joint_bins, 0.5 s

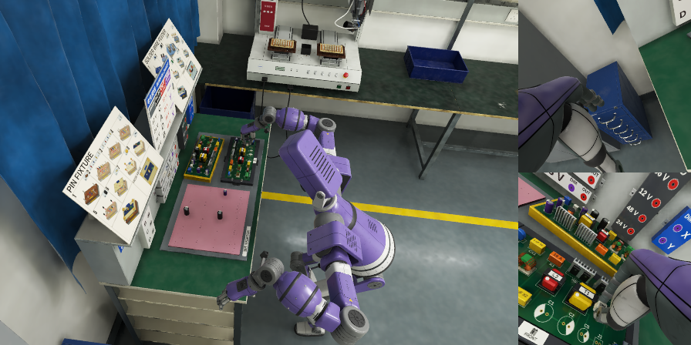R joints 133 98 -92 95 90 -58 -1, 464 -537 98, 1 0 -100, 100 -4 1, 0, tips 15 35 124, 16 55 126, 6 45 64, -10 42 56. L joints 78 104 -23 129 -96 75 -131, 420 380 197, 0 0 -100, -97 -26 0, 96, tips 15 12 123, 21 -106 124, 4 -106 125, -13 -107 122. Torso joints 300. Base. Camera 373 950 1480, 1 -68 -73, -100 -7 6

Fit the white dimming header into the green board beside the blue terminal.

116 137 116 114 145 152 100 0 128 128 128 128 128 128 128 128 128 128 128 128 128 128 128 128 128 128 128 255 128 128 128 128 128 128 128 128 128 128 128 128 128 128 128 128
